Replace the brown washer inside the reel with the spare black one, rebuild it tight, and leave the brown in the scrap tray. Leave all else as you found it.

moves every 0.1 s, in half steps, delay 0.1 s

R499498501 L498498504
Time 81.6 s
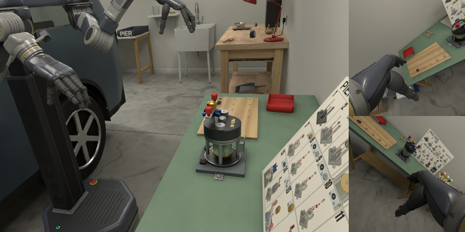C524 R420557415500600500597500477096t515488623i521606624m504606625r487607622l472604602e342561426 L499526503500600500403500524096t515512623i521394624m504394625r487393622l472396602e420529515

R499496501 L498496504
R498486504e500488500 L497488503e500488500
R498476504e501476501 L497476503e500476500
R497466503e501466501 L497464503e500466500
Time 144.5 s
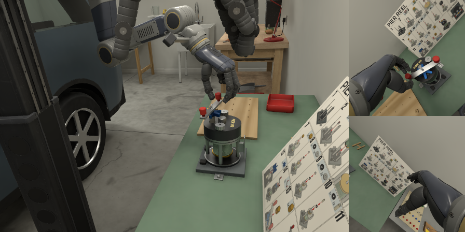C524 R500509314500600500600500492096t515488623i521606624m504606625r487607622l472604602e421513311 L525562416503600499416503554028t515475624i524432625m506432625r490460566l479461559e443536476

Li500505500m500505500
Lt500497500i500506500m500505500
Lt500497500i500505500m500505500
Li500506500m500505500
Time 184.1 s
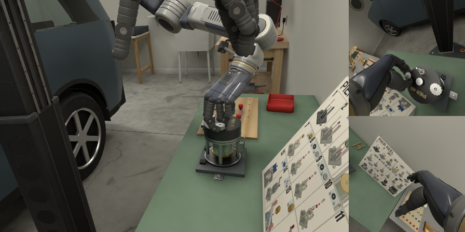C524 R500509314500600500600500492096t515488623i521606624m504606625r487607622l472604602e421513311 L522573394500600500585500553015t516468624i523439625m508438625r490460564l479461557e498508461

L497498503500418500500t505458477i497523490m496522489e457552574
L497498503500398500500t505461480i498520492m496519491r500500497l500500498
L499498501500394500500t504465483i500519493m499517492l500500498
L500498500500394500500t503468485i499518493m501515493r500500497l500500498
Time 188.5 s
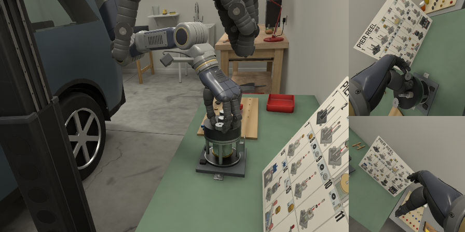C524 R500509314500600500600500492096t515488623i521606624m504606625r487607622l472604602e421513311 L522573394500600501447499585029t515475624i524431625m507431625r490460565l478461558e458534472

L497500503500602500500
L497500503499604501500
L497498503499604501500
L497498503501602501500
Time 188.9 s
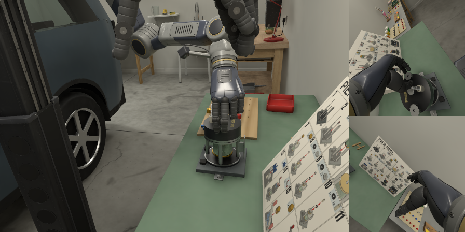C524 R500509314500600500600500492096t515488623i521606624m504606625r487607622l472604602e421513311 L522573394500600500521500598028t515474624i524431625m507431625r490460566l478461559e476527472

L497498503501602501500
L499496501500576500500
L499496501499534499500
L496498504500508500500
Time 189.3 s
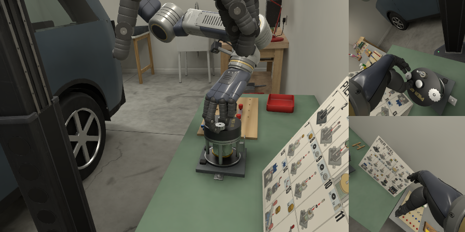C524 R500509314500600500600500492096t515488623i521606624m504606625r487607622l472604602e421513311 L523572394500600500578500562028t515474624i524431625m507431625r490460566l478461559e493514461

hold
hold
Lt500496500i500504500m500505500
hold
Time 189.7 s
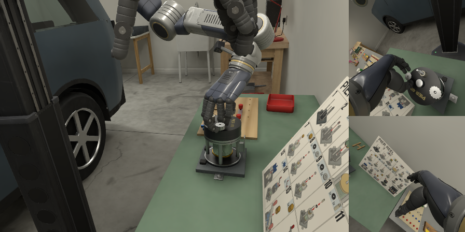C524 R500509314500600500600500492096t515488623i521606624m504606625r487607622l472604602e421513311 L522572394500600500581500559028t515474624i524431625m507431625r490460566l478461559e493514461

Li500504500m500505500
Lt500497500i500504500m500505500
Lt499502500i500504500m500505500
Li500505500m499500500
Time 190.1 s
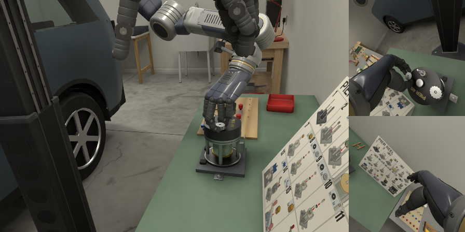C524 R500509314500600500600500492096t515488623i521606624m504606625r487607622l472604602e421513311 L522572394500600500581500559020t516471624i524437625m507437626r490460566l478461559e493514460

Li500505500m500499499
Lt500497500i499501500m500503499
Lt501491498i499502498m500506498r500500498l501500499
Li499503498r500500497l501500497
L500500503500474500500t501491498i499504498m500506498
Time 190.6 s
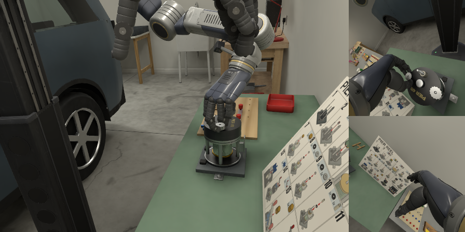C524 R500509314500600500600500492096t515488623i521606624m504606625r487607622l472604602e421513311 L522572394500600500581500559018t515471624i524439625m506438625r490459564l479461558e493514460

L497500503500432500500i499505499m500507498r500500497
L498498504499404499500t500491498r500500497l500500498e429562564
L498498504499396499500t500489497m499507497l500500498
L497500503500396500500t501488497i499506498m499509496r500500497l500499498
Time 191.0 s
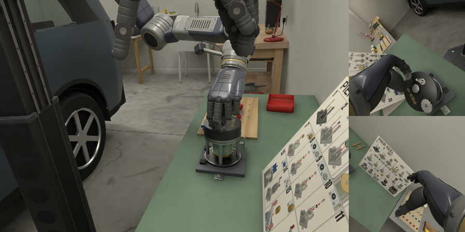C524 R500509314500600500600500492096t515488623i521606624m504606625r487607622l472604602e421513311 L522572394500600500540500592017t515470624i524439625m507438626r490460561l479460556e484522469

L499500501500398500500l500499498
L500500503500398500500r500499497l500499498
L498500504500396500500l500499498
L497498503500398500500r499499498l500499498
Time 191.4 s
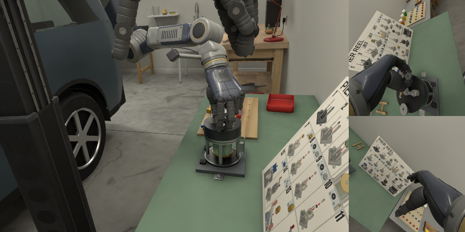C524 R500509314500600500600500492096t515488623i521606624m504606625r487607622l472604602e421513311 L522572394500600500455500590017t515470624i524439625m506438625r491459558l479459553e459534473

L497498503500400500500e447512475
L497500503501402499500e464508463
L497500503501402499500r500499499
L497500503500400500500e520494460
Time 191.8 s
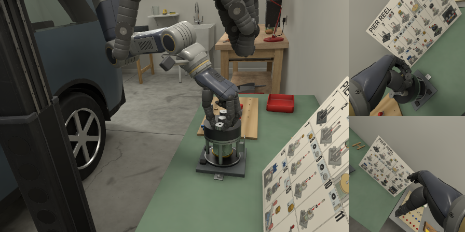C524 R500509314500600500600500492096t515488623i521606624m504606625r487607622l472604602e421513311 L522572394500600500410500545017t515470624i524439625m506438625r490459557l478458551e452536468

L497500503501398501500
L497500503501398501500
L497500503501396499500
L497498503501416499500
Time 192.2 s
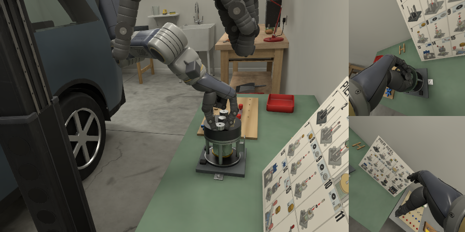C524 R500509314500600500600500492096t515488623i521606624m504606625r487607622l472604602e421513311 L522572394500600500408500461017t515470624i524439625m506438625r490458556l478458551e461532454

L497498503500456500500
Lt501490497i499504499m500508497r500499499
Lt501492498i499503499m500507498
hold
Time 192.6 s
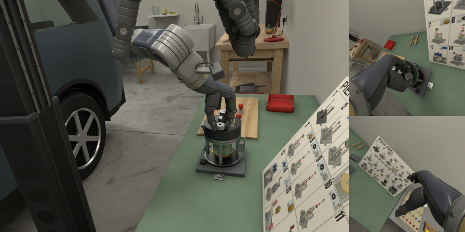C524 R500509314500600500600500492096t515488623i521606624m504606625r487607622l472604602e421513311 L522572394500600500417500444017t515470624i524439625m506438625r490457556l478458551e464530449

L497500503500502500500t500495499i499502500m500504499
L499500501500504500500t500499500i500501500m500500499
L497500503500524500500t500501500i500499500m500499500
L497500503500562500500t500502500i500497500m500497500
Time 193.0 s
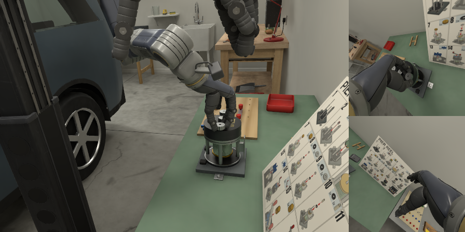C524 R500509314500600500600500492096t515488623i521606624m504606625r487607622l472604602e421513311 L522572394500600500415500447019t515471624i524439625m506437626r490457556l478458551e464530449

L497500503500590500500t499504500i500496500m500496500
L497498503500600500500
L497498503499600499500t500501500
L499498501499596499500
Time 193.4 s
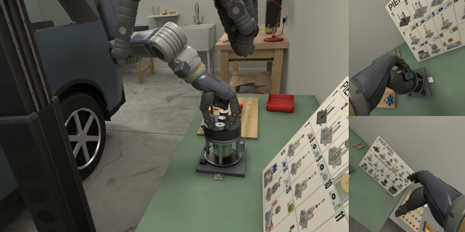C524 R500509314500600500600500492096t515488623i521606624m504606625r487607622l472604602e421513311 L522572394499600501401499510026t515475624i524434625m506433626r490457556l478458551e456534462

L501498501499590499500i500498500m500499500r500500503l500500502
L501498501499588499500r500501504l500501503
L500498503500590500500m500499500r500502507l501503504
L500498503500592500500l501502505
